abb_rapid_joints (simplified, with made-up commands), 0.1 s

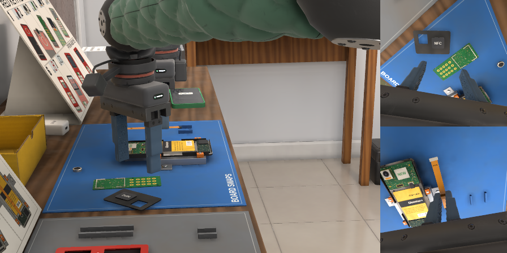R joints -42 130 38 124 108 -65 66, 634 -288 44, 0 0 -100, -17 -99 0, 10. L joints 106 20 -104 103 -77 79 -69, 707 -84 48, 0 0 -100, 52 -85 0, 67. Torso joints 461. Camera 798 806 364, -18 -94 -29, -98 20 -2
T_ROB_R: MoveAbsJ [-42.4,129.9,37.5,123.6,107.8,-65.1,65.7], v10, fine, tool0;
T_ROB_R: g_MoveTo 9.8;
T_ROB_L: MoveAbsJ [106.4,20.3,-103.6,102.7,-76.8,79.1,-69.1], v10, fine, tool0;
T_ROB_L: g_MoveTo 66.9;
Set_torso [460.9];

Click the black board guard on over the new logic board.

T_ROB_R: MoveAbsJ [-43.5,133.9,40.6,125.0,109.4,-63.8,70.4], v300, fine, tool0;
T_ROB_R: g_MoveTo 0.0;
T_ROB_L: MoveAbsJ [106.7,22.5,-104.6,102.1,-76.7,79.0,-63.0], v200, fine, tool0;
